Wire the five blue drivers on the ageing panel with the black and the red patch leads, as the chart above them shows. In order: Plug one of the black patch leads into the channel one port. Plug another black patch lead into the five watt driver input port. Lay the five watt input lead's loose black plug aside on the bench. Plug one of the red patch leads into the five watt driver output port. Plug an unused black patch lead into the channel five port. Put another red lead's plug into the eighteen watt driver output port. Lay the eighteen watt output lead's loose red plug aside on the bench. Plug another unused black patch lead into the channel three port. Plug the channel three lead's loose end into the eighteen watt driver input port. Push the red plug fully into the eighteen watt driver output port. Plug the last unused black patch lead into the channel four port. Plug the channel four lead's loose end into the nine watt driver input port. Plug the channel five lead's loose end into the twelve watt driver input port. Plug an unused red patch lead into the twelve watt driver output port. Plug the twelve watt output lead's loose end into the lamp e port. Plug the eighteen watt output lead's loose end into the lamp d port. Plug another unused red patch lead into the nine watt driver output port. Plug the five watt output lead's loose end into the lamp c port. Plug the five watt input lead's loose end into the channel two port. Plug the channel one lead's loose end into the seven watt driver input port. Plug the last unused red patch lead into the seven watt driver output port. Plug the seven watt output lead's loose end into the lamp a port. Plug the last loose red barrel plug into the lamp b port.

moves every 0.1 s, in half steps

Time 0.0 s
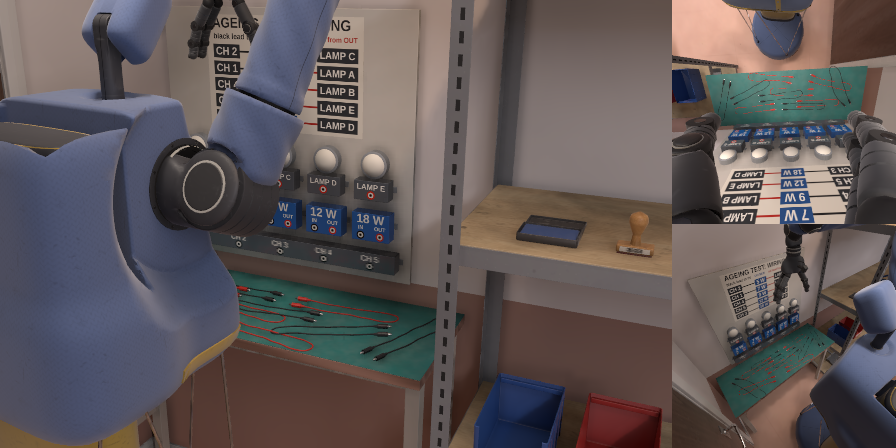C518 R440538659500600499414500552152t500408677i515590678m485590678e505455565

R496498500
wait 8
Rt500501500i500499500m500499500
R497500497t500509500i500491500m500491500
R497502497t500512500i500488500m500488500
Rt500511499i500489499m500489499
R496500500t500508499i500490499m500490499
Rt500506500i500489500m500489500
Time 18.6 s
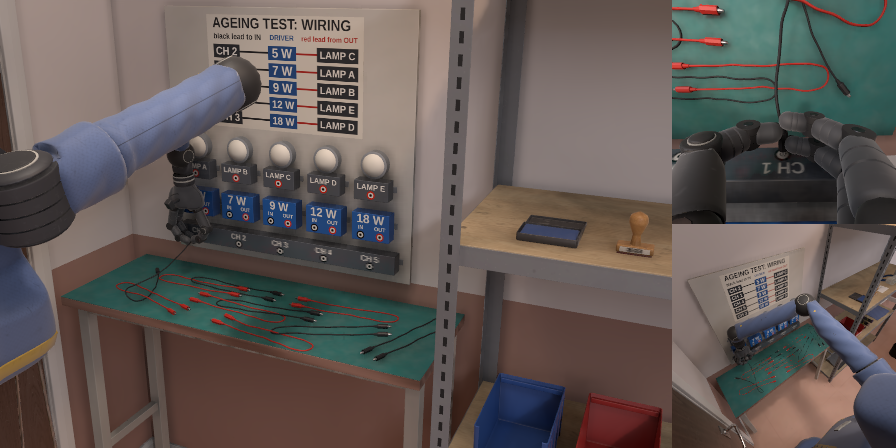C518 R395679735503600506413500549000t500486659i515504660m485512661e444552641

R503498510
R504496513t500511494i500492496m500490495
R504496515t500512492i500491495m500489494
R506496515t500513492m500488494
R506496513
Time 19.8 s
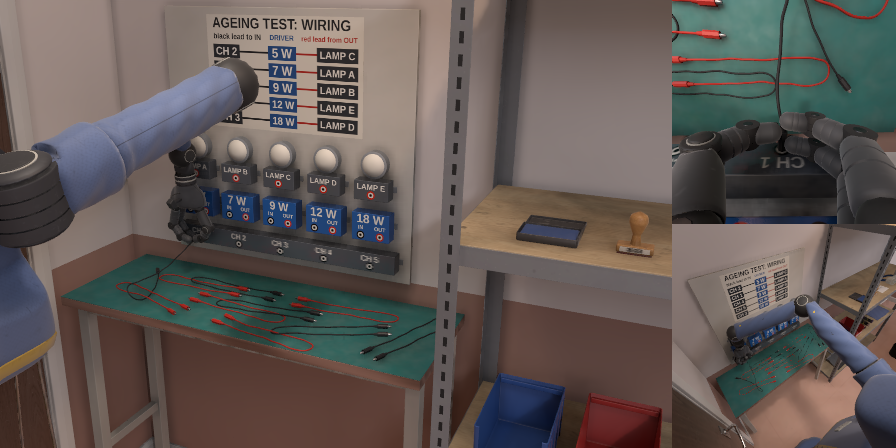C518 R396680737504600506413500549001t500485659i515506659m485512660e443553642

Rt500490500i500513500m500511500e496496501
R498494501t500489501i500516501m500511501
R496492499t500495500i500510501m500511501
R494480493m500508501
R489468482500502500500m500506500
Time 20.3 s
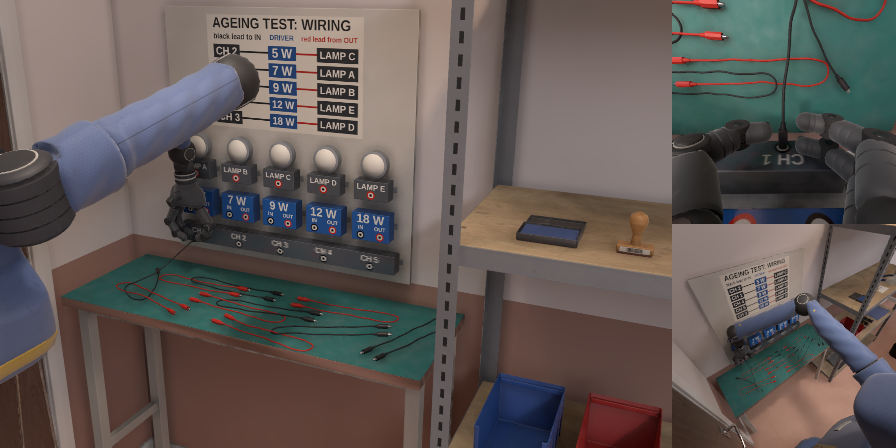C518 R396677736504600507413500549026t500475659i515523660m485525660e443551641

R477470457500506500500m500502500
R468476430498512501500m500498500
R465484408498526501500m500496500e537494475
R473490399499542502500e544498471
R511502407497554503500
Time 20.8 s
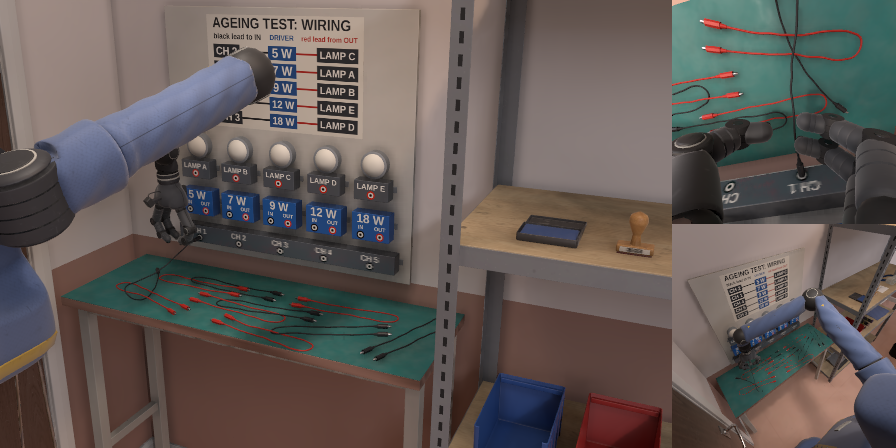C518 R389673714504600506428499569025t500476659i515523660m485523660e452547634

R555512422496562501500
R590520435496564501500e571526451
R607522445498564501500e563498445
R612520447498562501500e562496441
R610520448498562501500e567514437
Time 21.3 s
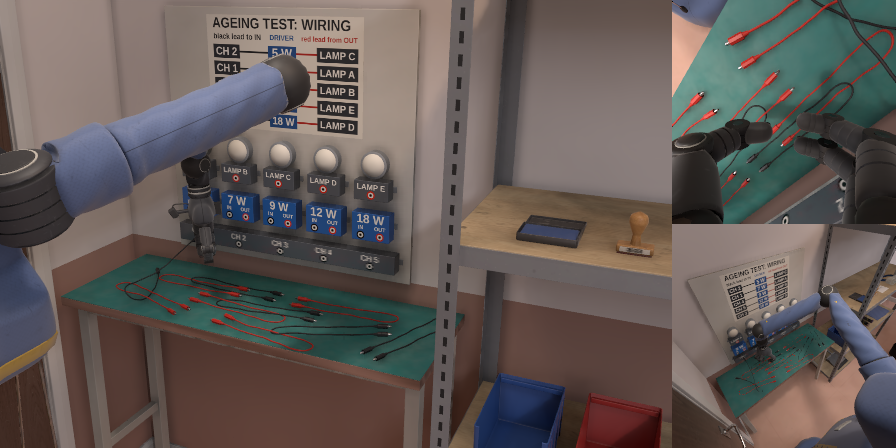C518 R417679697506600501481500598025t500476659i515523660m485523660e471549619

R613522445498564499500e569528435
R612522447499564496500e563530436
R607522453499560496500e557528438
R601518461499554496500e545526448
R581512485499540496500e528520467
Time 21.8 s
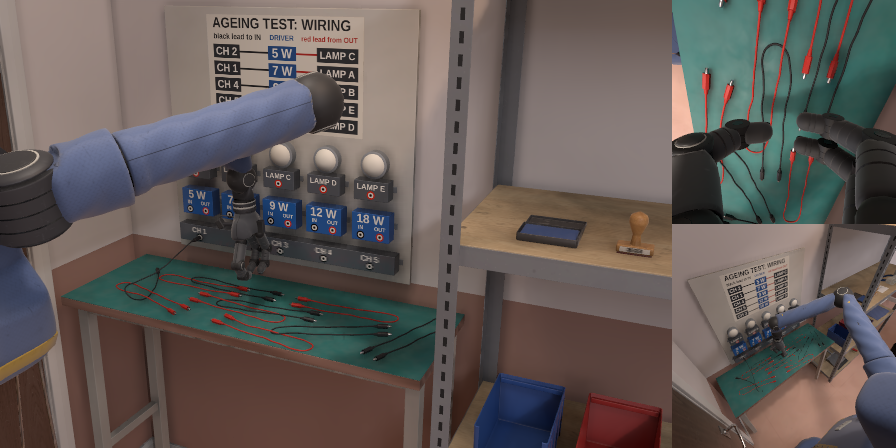C518 R447685685507600497537500593025t500476659i515523660m485523660e488555600

R554506507501524498500
R528502517501512498500
R509498516
R501496510
hold
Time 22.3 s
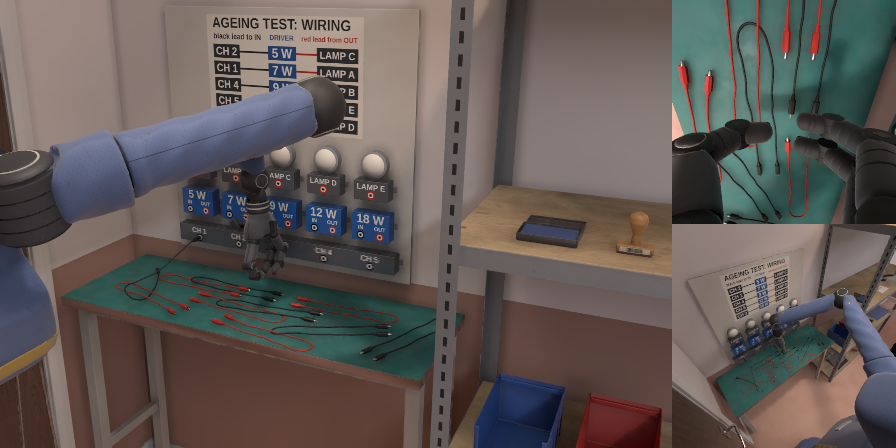C518 R453686688507600497544500590025t500476659i515523660m485523660e489557599

hold
hold
hold
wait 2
R496496499
hold
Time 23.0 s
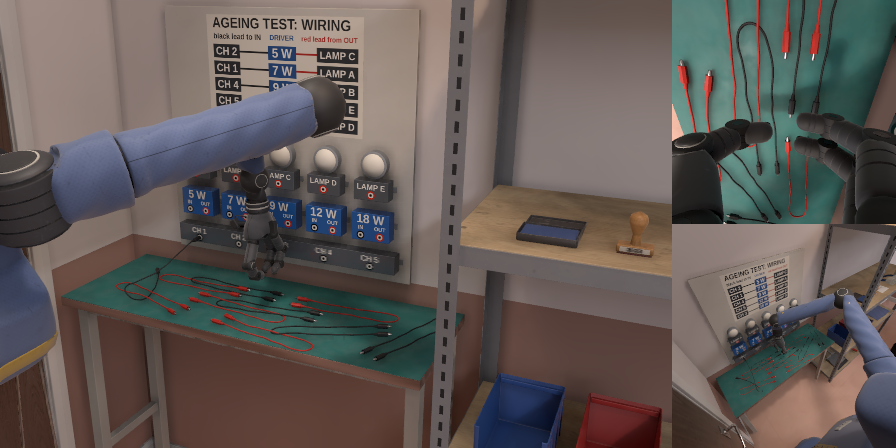C518 R453686688508600497544499590025t500476659i515523660m485523660e489557599

R498496501
hold
R498496499
R496504499t500501499i500499500m500499500
R492514502t500504498i500496499m500496499
